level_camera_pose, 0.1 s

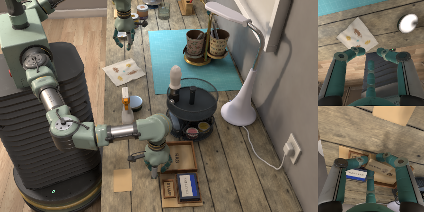R -7 981 684, -1 100 1, 16 -1 99, 24, tips 0 -16 144, 20 10 146, -20 10 146. L -150 839 1289, 0 100 0, 42 0 -91, 31, tips 0 24 146, 20 -12 147, -20 -12 147. Base. Camera 1065, 0 69 72, 100 0 0
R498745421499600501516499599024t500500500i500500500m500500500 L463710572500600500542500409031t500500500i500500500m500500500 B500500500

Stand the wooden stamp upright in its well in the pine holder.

R509748410500600500497500600010t500507497i478495489m522495489 L463710572500600500542500409032i501500500m499500500
